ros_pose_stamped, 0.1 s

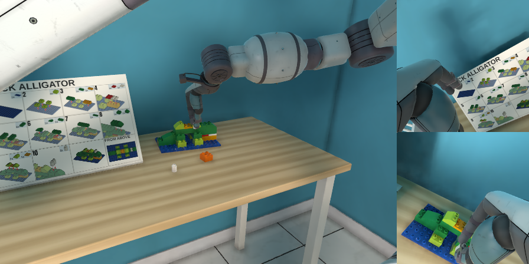R 679 -54 852, 6 -1 -100, 97 -25 6, 0, tips 21 44 153, 24 73 154, 9 55 79. L 637 451 1132, 0 0 -100, -100 0 0, 119, tips 21 14 152, 30 -130 154, 6 -130 154. Base. Camera -151 461 1199, 78 -50 -37, -53 -85 1
right_pose: {position: {x: 0.6788, y: -0.0543, z: 0.8520}, orientation: {x: 0.791, y: 0.611, z: 0.019, w: 0.023}}
right_gripper: {position: 0.0000}
right_thumb: {thumb_x: 0.0205, thumb_y: 0.0441, thumb_z: 0.1526}
right_index: {index_x: 0.0241, index_y: 0.0730, index_z: 0.1543}
right_middle: {middle_x: 0.0089, middle_y: 0.0547, middle_z: 0.0791}
left_pose: {position: {x: 0.6366, y: 0.4505, z: 1.1321}, orientation: {x: 0.707, y: -0.707, z: 0.001, w: 0.000}}
left_gripper: {position: 0.1190}
left_thumb: {thumb_x: 0.0214, thumb_y: 0.0135, thumb_z: 0.1519}
left_index: {index_x: 0.0299, index_y: -0.1296, index_z: 0.1536}
left_middle: {middle_x: 0.0058, middle_y: -0.1301, middle_z: 0.1545}
base: {forward: 0.0000, left: 0.0000, turn_left: 0.000}

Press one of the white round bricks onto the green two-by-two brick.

right_pose: {position: {x: 0.7107, y: -0.0942, z: 0.8620}, orientation: {x: 0.791, y: 0.611, z: 0.019, w: 0.023}}
right_thumb: {thumb_x: 0.0236, thumb_y: 0.0638, thumb_z: 0.1451}
right_index: {index_x: 0.0274, index_y: 0.0540, index_z: 0.1468}
right_middle: {middle_x: 0.0089, middle_y: 0.0553, middle_z: 0.0786}
left_pose: {position: {x: 0.6367, y: 0.4507, z: 1.1328}, orientation: {x: 0.707, y: -0.707, z: 0.001, w: 0.000}}
base: {forward: 0.0000, left: -0.0001, turn_left: 0.000}
